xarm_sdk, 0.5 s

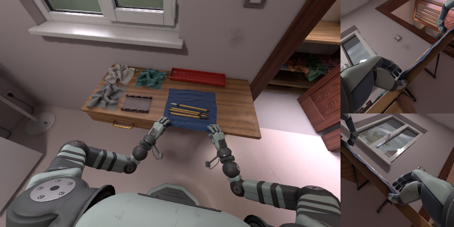R 471 -132 801, 80 37 -48, 44 19 88, 21, tips 13 23 104, 18 56 106, 4 56 105, -11 56 102. L 470 89 803, 80 -37 -48, -43 20 -88, 21, tips 13 -23 105, 18 -57 105, 3 -55 105, -10 -56 102. Base. Head 10 55. Camera 124 12 1408, 56 10 -82, 17 -98 0
right.set_servo_cartesian([471.2, -132.5, 800.9, 118.5, -0.5, 114.7])
right.set_gripper_position(218)
right.move_thumb(12.9, 22.7, 104.5)
right.move_index(17.5, 56.4, 105.8)
right.move_middle(3.5, 55.6, 105.4)
right.move_ring(-10.5, 56.0, 102.4)
left.set_servo_cartesian([470.2, 89.4, 803.2, -118.6, 0.0, -115.1])
left.set_gripper_position(221)
left.move_thumb(13.1, -22.5, 104.6)
left.move_index(17.6, -56.7, 105.2)
left.move_middle(3.4, -55.4, 105.3)
left.move_ring(-10.3, -55.5, 102.0)
base.move(0.0, 0.0, 0.0)
head.move(10.0, 55.1)

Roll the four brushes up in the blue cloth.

right.set_servo_cartesian([468.7, -133.4, 803.6, 118.5, -0.5, 114.7])
right.set_gripper_position(92)
right.move_thumb(13.1, 28.8, 104.2)
right.move_index(17.5, 48.5, 105.4)
right.move_middle(3.5, 50.6, 105.0)
right.move_ring(-10.6, 47.3, 102.5)
left.set_servo_cartesian([468.3, 90.4, 804.7, -118.4, -0.1, -115.1])
left.set_gripper_position(44)
left.move_thumb(12.9, -31.2, 104.6)
left.move_index(17.6, -47.7, 105.2)
left.move_middle(3.4, -46.5, 105.4)
left.move_ring(-10.3, -46.7, 102.1)
base.move(0.2, 0.0, 0.0)
